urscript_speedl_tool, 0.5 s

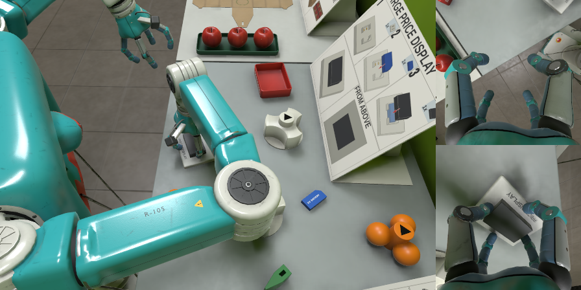R -67 640 478, -1 100 0, -32 0 95, 65, tips 0 -39 123, 38 0 123, 0 39 123, -38 0 123. L -172 509 669, 32 95 6, 16 0 -99, 80, tips 0 46 124, 46 0 123, 0 -46 123, -46 0 123. Camera 667, -1 81 59, 100 1 0

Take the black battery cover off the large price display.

speedl(in_tool([0.001, 0.000, 0.001, 0.00, 0.00, 0.00]), a=5) # right
rq_move(149) # right
set_thumb([0.000, 0.009, -0.003]) # right
set_index([-0.029, 0.000, -0.005]) # right
set_middle([0.000, -0.012, -0.003]) # right
set_ring([0.029, 0.000, -0.005]) # right
speedl(in_tool([0.000, 0.000, 0.000, 0.00, 0.00, 0.00]), a=5) # left
rq_move(94) # left
set_thumb([0.000, 0.000, 0.000]) # left
set_index([0.000, 0.000, 0.000]) # left
set_middle([0.000, 0.000, 0.000]) # left
set_ring([0.000, 0.000, 0.000]) # left
